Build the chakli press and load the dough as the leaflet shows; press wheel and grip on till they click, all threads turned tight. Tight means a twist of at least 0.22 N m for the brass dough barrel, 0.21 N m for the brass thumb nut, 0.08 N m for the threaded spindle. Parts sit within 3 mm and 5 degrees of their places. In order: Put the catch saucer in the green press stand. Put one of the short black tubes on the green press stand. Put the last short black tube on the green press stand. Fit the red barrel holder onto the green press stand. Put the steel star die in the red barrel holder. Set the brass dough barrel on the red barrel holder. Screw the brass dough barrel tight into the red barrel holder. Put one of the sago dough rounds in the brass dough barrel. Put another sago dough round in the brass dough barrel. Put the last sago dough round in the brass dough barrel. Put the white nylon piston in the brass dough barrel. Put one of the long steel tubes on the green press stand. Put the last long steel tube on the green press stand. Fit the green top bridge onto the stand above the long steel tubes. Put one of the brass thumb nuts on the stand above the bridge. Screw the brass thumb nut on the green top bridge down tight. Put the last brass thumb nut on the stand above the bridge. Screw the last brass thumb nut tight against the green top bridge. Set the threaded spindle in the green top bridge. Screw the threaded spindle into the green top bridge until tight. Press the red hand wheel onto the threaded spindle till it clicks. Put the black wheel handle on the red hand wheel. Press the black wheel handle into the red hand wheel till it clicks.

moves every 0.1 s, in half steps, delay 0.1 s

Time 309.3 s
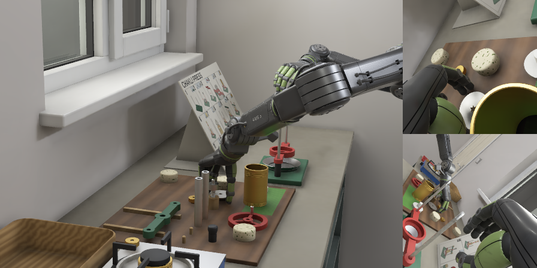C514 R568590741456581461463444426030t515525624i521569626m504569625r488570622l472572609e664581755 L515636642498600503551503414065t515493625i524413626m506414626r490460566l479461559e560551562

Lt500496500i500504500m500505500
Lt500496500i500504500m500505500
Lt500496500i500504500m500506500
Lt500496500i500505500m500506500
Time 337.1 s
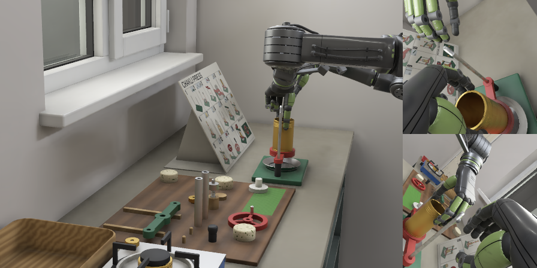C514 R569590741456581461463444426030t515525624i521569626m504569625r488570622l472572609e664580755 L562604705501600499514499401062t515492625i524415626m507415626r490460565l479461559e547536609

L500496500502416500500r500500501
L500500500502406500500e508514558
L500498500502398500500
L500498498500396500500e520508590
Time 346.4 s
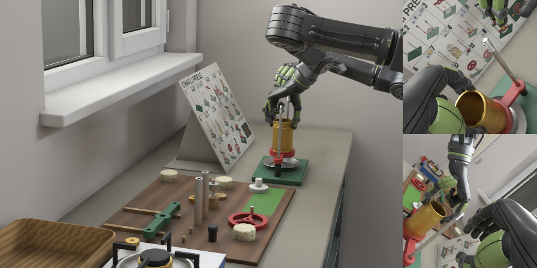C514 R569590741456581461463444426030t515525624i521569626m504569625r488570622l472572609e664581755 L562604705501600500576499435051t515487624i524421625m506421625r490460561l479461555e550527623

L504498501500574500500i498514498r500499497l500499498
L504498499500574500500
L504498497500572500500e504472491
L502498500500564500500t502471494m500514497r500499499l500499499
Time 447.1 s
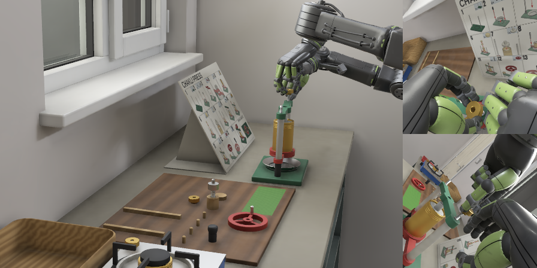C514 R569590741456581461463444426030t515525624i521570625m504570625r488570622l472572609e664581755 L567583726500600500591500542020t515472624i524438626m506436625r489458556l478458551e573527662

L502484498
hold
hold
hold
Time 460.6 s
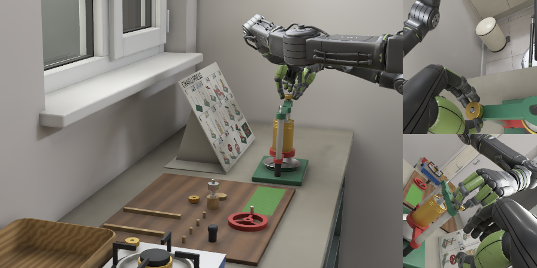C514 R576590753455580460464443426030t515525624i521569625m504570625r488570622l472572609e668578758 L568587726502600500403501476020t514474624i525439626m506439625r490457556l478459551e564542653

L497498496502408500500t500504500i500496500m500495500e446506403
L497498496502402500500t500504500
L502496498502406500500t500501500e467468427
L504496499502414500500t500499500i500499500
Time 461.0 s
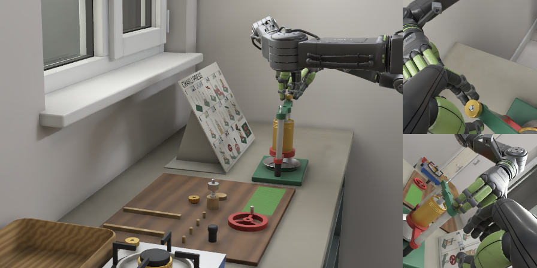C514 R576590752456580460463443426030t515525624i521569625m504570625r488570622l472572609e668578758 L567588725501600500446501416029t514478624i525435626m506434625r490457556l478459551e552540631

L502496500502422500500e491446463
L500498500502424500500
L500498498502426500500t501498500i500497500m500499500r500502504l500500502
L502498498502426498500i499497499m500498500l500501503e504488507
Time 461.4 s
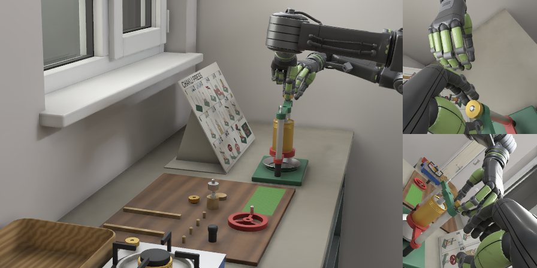C514 R576590753456580460464443426030t515525624i521569625m504570625r488570622l472572609e668578758 L567587726500600501493501400028t514477624i525434626m506434625r490457556l478459551e550531627

L502498498502418498500t501498500i499498499r500502507l501502506e501530516
L500498498502410500500l500501503
L498496498502402500500r500501504
L500496500500396500500l500500502
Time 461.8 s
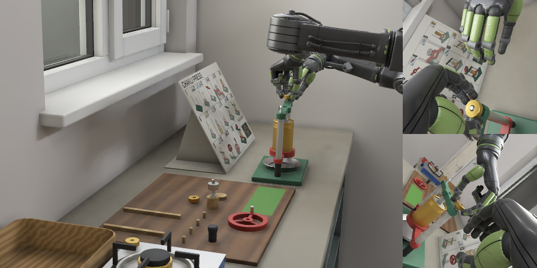C514 R576590753456580460463443426030t515525624i521569625m504570625r488570622l472572609e668578758 L567587725500600502552501415028t515475624i524432625m506432625r490460563l478460556e551532630

L502496500500394500500r500500502
L502498498500394500500e548496586
L499498496500394500500r500500502l501500502
L499498496498394500500e562504585
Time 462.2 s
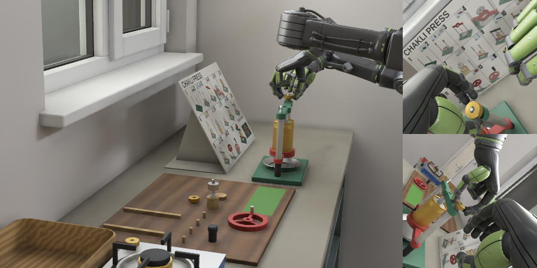C514 R576590753456580460463443426030t515525624i521569625m504570625r488570622l472572609e668578758 L566587726499600502597501476029t515475625i524432625m506432625r490460565l478460558e559531646

L501498496498394500500t501498500
L503498495500396500500
L503498495500430498500
L501498494
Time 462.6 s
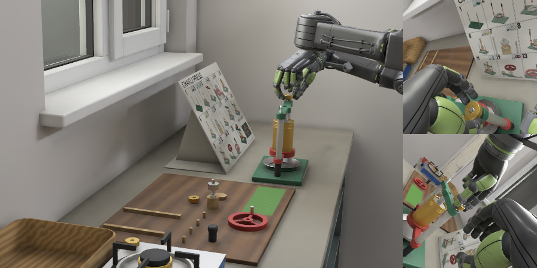C514 R576590753455580460463443427030t515525624i521569625m504570625r488570622l472572609e668578758 L567587726498600500587502549028t515475625i524432625m506432625r490460566l479460559e572534662

L501498494500496500500
hold
Li500503500m501504500
Li500504501m501505500
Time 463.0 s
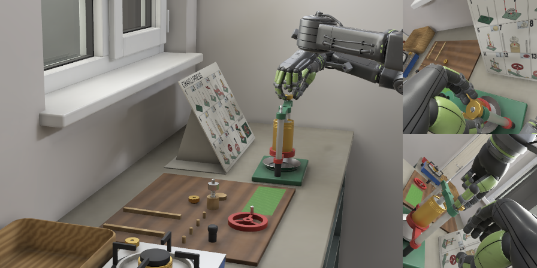C514 R576590752456580460464443426030t515525624i521569625m504570625r488570622l472572609e668578758 L567587725498600499585502553028t515475625i524432625m506432625r490460566l479460559e574535664

L500498498500502500500m500505500
Li500505500m500505500
L499498496500506500500i500507500m500505500
L499498496500542500500i500507500m500501500
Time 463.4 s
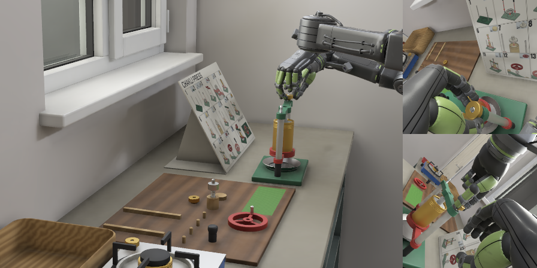C514 R576590753455580460463443426030t515525624i521569625m504570625r488570622l472572609e668578758 L566587725498600499586502551023t515475625i524438626m507438626r490460566l479460559e574535664

L500498498500586500500t500495499i500502499m500502499e448478445
L500498500500610500500t500489498i499503498m500504498r500500498l500500499
L502498498500618500500t501484496i498505497m500506497r500500497l500500497e439478419
L502498498500618500500t501483495i498507497m499506497
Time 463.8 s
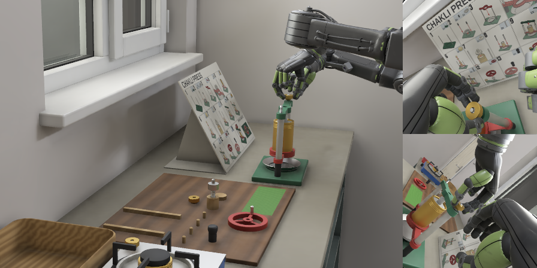C514 R576590753455580460464443426030t515525624i521569625m504570625r488570622l472572609e667578758 L566587726498600500600502491021t515474625i524438626m507439625r490460565l479460559e565531654

L502498498500616500500t501484496r500500497
L502498498500610500500t500485496i499509497r500500497l501499498e459504417
L502498498500606500500l501499498e469502427
L502498498500596500500t499486496r500500497l500499498e478504443
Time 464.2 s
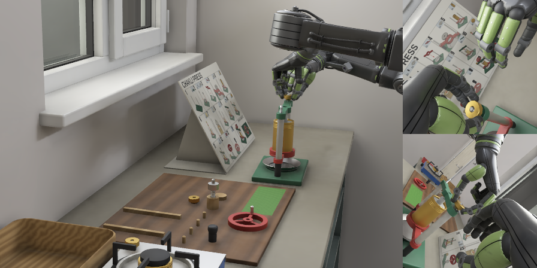C514 R576590753456580460463443426030t515525624i521569625m504570625r488570622l472572609e668578758 L567588726499600501550501414019t516472624i524437625m506439625r491460561l479460555e552530632

L502498498502584498500
L502498498500578498500m500507497r500500497l500500498
L502498498500576500500
L502498498500574500500r499499498l500499498
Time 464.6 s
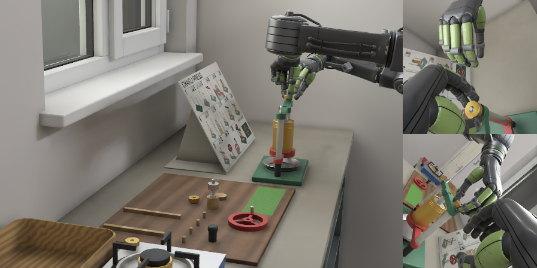C514 R576590753455580460463443426030t515525624i521569625m504570625r488570622l472572609e668578758 L567588726500600501499501400019t515472624i524438625m506439625r491460559l479459553e550532627

Re496498501 L502498498500574498500t500488497i499508498m500506498e504532520
L502498498500580500500t500491498i499507498m501505498l500499499
L501498496500590500500t500490497r500499499l500500499
L501498496500596500500t500488497i498508498m500506498
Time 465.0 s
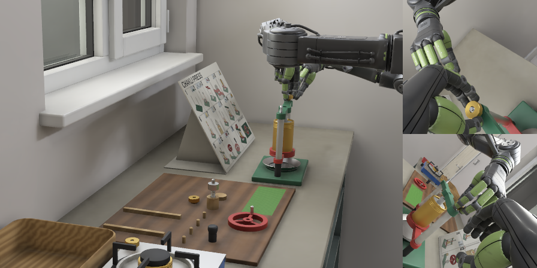C514 R576590753456580460464443426030t515525624i521569625m504570625r488570622l472572609e668578758 L567588726501600501445501417020t515473624i524438625m506438625r490459557l478458552e551539630

L503498495500596500500t500490497i498507498r500498499e544510589
L503498495500592502500t500489497
L503498495500576502500t500488497i499507498
L503498495500542500500t500486497
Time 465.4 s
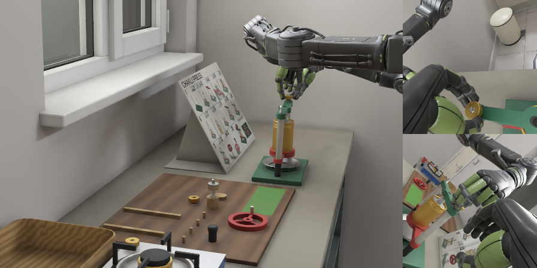C514 R576590753456580460463443426030t515525624i521569625m504570625r488570622l472572609e668578758 L567588726502600500404502471020t515474624i523438625m506439625r490457556l478458551e560543648

Lt500484496i499508498
Li499507498
hold
Lt501490498i499504499m500503499
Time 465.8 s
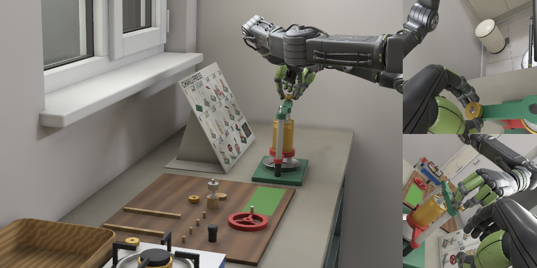C514 R576590753456580460464443426030t515525624i521569625m504570625r488570622l472572609e668578758 L568588725502600500402502481020t515474624i524439626m506440625r490457556l478458551e564542654

Lt500498500i500501500m500501500
L499498496500484502500t500502500i500498500m500498500
L499498496500450502500t500504500i500496500m500496500e460504443
L497498496500422500500
L497498496502410498500e451498410
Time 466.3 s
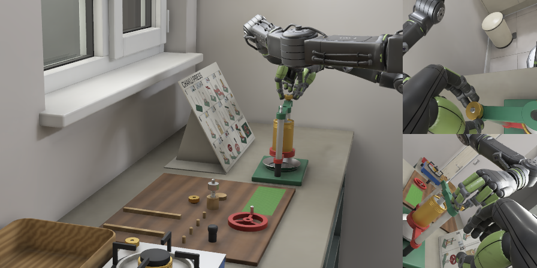C514 R576590753455580460464443427030t515525624i521569625m504570625r488570622l472572609e668578758 L568588726501600500406501466024t514477625i524437626m506438625r490457556l478458551e560542648

L500498498502406500500t500498500i500496500m500496500r500500503l500501503e459476417
L502496498502408500500t500497500
L502496498502418500500r500500503l500501504
L500496498502424500500t500498500r500500503l501501504e493448467
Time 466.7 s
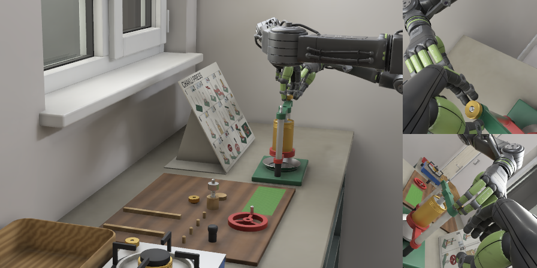C514 R576590752456580460463443426030t515525624i521569625m504570625r488570622l472572609e668578758 L567588726501600501448501414029t515477625i524432626m506433625r490458558l478459553e551538631

L500498498502428500500r500502505l501501504
L500498498502430498500l501501503
L502498498502428498500r500502503l500501502e503484505
L502498498500428500500r500500502l500500502e504512518
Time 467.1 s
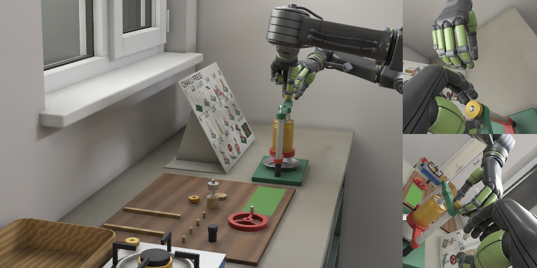C514 R576590753456580460463443426030t515525624i521569625m504570625r488570622l472572609e668578758 L567588726500600501500501400028t515475625i524432626m506432625r490459563l479461558e551527627

L500498498500420500500r500500502
L498498498502408500500
L500494500502396500500
L500496498500388500500
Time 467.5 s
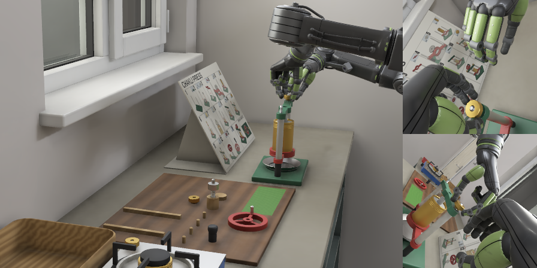C514 R576590753456580460463443426030t515525624i521569625m504570625r488570622l472572609e668578758 L567588725500600502564501423028t515475625i524432626m506432625r490460566l478461560e555527637

L500498498500384500500
L502498498500382500500e560506594
L501498496500382500500t501498500
L501498496500382500500
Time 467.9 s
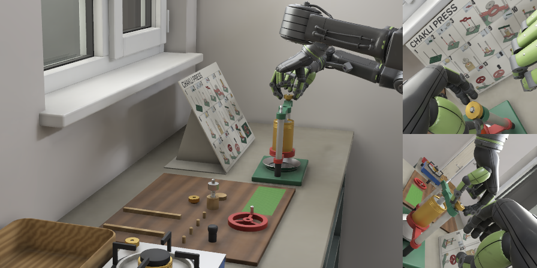C514 R576590753455580460464443426030t515525624i521569625m504570625r488570622l472572609e668578758 L566587726498600501600502498029t514476625i524432626m506432625r490460566l478461560e566529656

L503500493500400498500
L503500493498444498500
Lt501498499
hold
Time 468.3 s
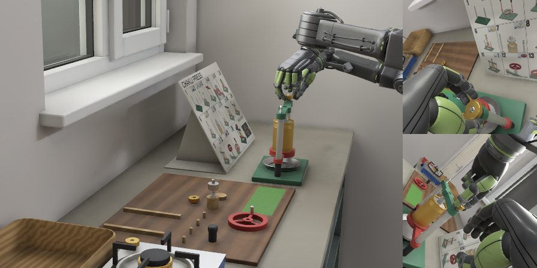C514 R576590753455580460463443427030t515525624i521569625m504570625r488570622l472572609e668578758 L567588725498600499585502552028t514475625i524432626m506432625r490460566l478461560e574533664

hold
Lt500499500i500506500m500505500
L500498498500502500500t500499500
L500496498502504500500t499500500i500506500m500505500
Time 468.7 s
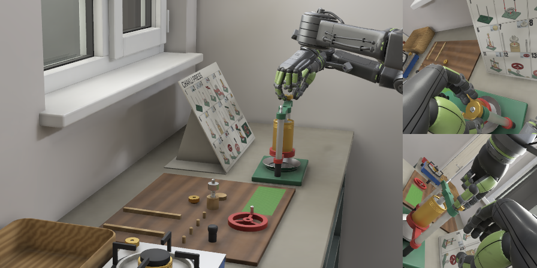C514 R576590753455580460464443426030t515525624i521569625m504570625r488570622l472572609e668578758 L567588725499600499585502553026t515475624i524434626m506435625r490460566l478461560e574533664

L500496498502512500500t500499500i500507500m500505500e495490495
L500498498500550500500i500506500m500505500
L500498498500592502500t500497499i500502499m500501499
L502498498500614500500t500491498i499503498m500502498r500500499l501500499e438474425
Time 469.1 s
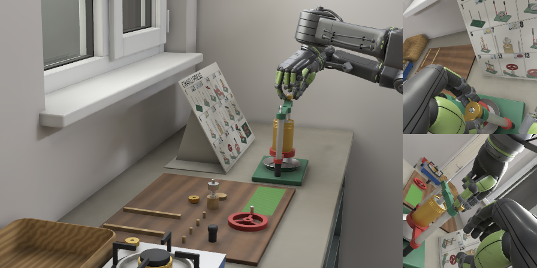C514 R576590753455580460464443426030t515525624i521569625m504570625r488570622l472572609e668578758 L566588725498600500596502529022t515476625i524440626m506439626r490460566l478461560e568530658

L502498498500616500500t501485496i499505497m500504497r500500497l501500497
L502498498500616500500t500484496i498507497m500506497
L502498498500616500500m500506498r500500497l501500497e449500408
L502496498500608500500t500486497i498508498r500500497l501500498
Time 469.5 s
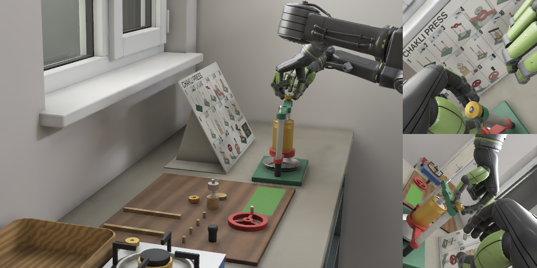C514 R576590753455580460464443427030t515525624i521569625m504570625r488570622l472572609e668578758 L567588726499600501589501455020t516474624i524439625m506438625r490460563l479461557e558527644

L501496496500602500500i499508498l500500498e472502434
L500498498500592500500t499487497m500507497r500500497l500500498
L500498498502580500500
L500498498502574498500r500499497l500499498
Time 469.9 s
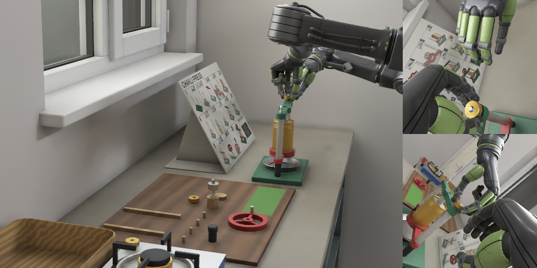C514 R576590753456580460463443426030t515525624i521569625m504570625r488570622l472572609e668578758 L567588726499600501533501405020t516473624i524439626m506438625r490460560l479461555e552528629

L499498496500572498500
L500498498500572500500
L500498498500572500500r499499498l500499498e502558520
L499498496500576498500
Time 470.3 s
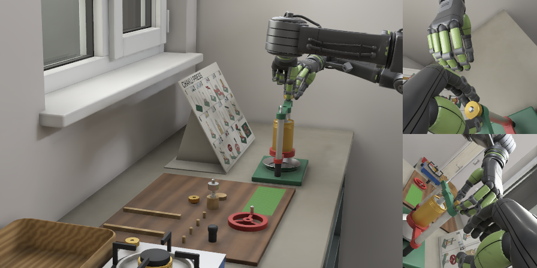C514 R576590753455580460463443426030t515525624i521569625m504570625r488570622l472572609e668578758 L567588726500600501479501402020t515473624i524439626m506438625r490459558l479460553e550534627

L499498496498586498500
L502498498498594500500r500498499l500499499
L502498498500596500500
L501498496500594498500
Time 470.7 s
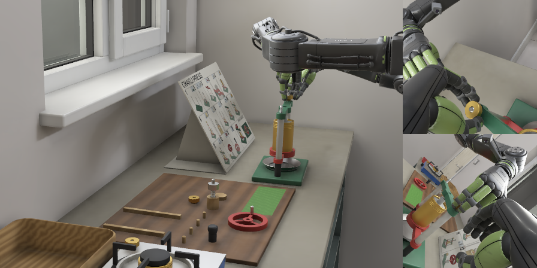C514 R576590753455580460463443426030t515525624i521569625m504570625r488570622l472572609e668578758 L567588726501600501426501433020t515473624i524439626m506438625r490458556l478458551e554544637

L503498495498580498500
L504498497498546500500
hold
L503498495500502500500
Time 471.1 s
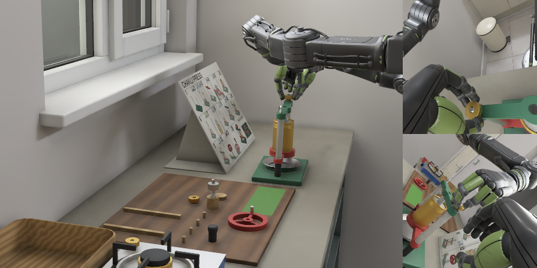C514 R576590753456580460464443426030t515525624i521569625m504570625r488570622l472572609e668578758 L567588726502600500402502482020t516474624i524439626m506438625r490457556l478458551e564543654

hold
hold
hold
Lt499488497i499506498m500506498
L502498498500492500500t500494499i499503499m500503499
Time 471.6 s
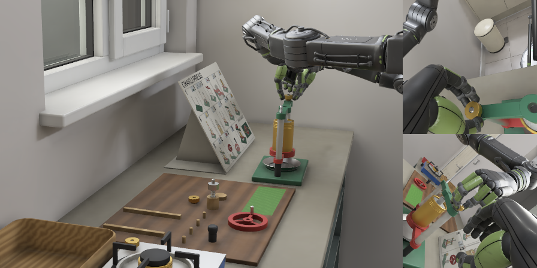C514 R576590753456580460464443426030t515525624i521569625m504570625r488570622l472572609e668578758 L567588725502600500402502482019t515473624i524440626m506438625r490457556l478458551e564543654

L502498498500460500500t500501500i500499500m500499500e468502462
L500498498500428500500t500502500i500497500m500497500
L499498496500408500500t500503500i500496500m500496500
L499498496502400500500i500497500e455494407
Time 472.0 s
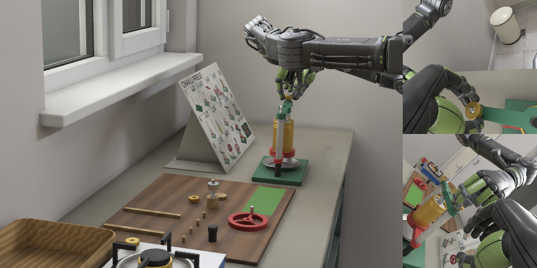C514 R576590753456580460463443427030t515525624i521569625m504570625r488570622l472572609e668578758 L568588726501600500410501456023t515476624i524438626m507437625r490457556l478458551e558544645

L500496498502404500500t501500500e467468425
L500496498502414500500t500498500i500496500m500498500r500501502l500501501
L500498498502420500500r500504504l501503503e491450465
L500494500504424499500t500498500r500501505l500502504
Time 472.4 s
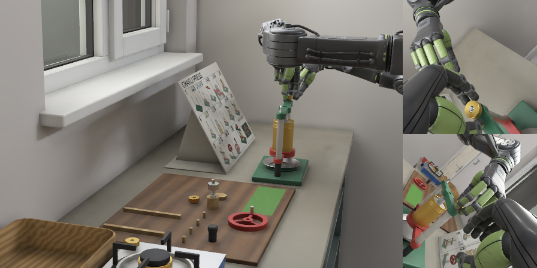C514 R576590752456580460463443426030t515525624i521569625m504570625r488570622l472572609e668579758 L567588725501600501466501406028t515476624i524434626m507433625r490457557l478458551e550535627

L502498498502428500500m500499500r500501503l501501506e501468496
L502498498500426498500r500499505l501501505e500510508
L500498498500418498500
L498498500502410500500l500500502
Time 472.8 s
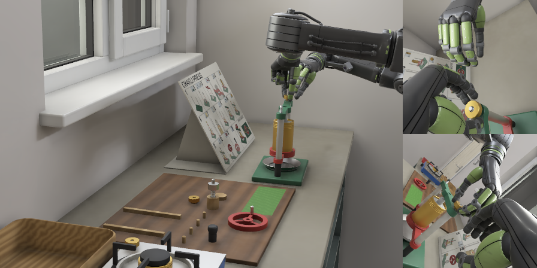C514 R576589753455580460464443426030t515525624i521569625m504570625r488570622l472572609e668577758 L567588725500600501513501401028t515475624i524432626m507432625r490459561l479461557e550532627

L500498500502404502500r500500502
L500496498502398502500l500500501
L500496498500396500500
L500498498500396500500r500501501e548500586
